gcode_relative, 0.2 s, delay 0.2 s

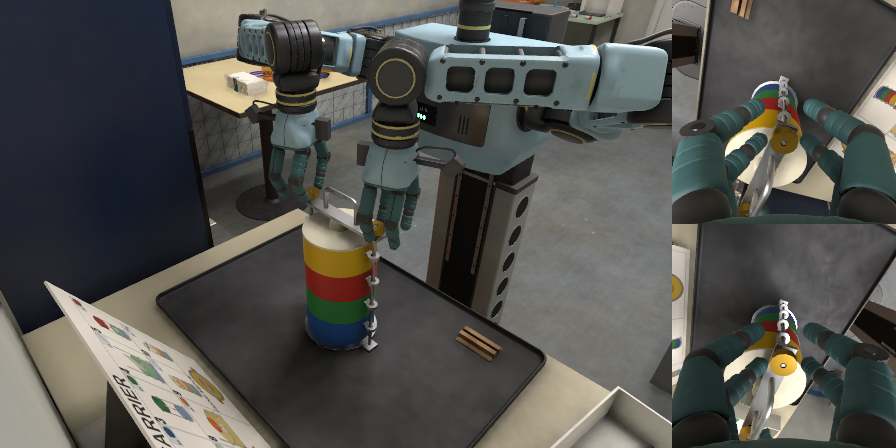R 466 -24 259, -1 0 -100, -93 -37 1, 33, tips 19 -24 131, 19 25 131, -19 25 131, -19 -24 131. L 453 154 258, 0 0 -100, 93 37 0, 33, tips 19 25 131, 19 -24 131, -19 -24 131, -19 24 131. Base. Camera 891 513 629, -57 -61 -55, -73 69 0

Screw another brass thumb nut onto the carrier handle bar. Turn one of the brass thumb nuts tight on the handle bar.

T1 G91 G1 X-3.8 Y-3.4 Z-0.2 A0.2 B-0.1 C-17.3 S10.9
T1 M100 (thumb) 0.0 7.6 -3.5
T1 M100 (index) 0.0 -12.4 -5.1
T1 M100 (middle) 0.0 -11.9 -5.3
T1 M100 (ring) 0.0 12.2 -5.2
T2 G91 G1 X3.7 Y3.9 Z0.1 A0.0 B-0.1 C-17.3 S18.7
T2 M100 (thumb) 0.0 -3.5 -1.5
T2 M100 (index) 0.0 5.1 -2.0
T2 M100 (middle) 0.0 5.4 -2.0
T2 M100 (ring) 0.0 -5.3 -2.0
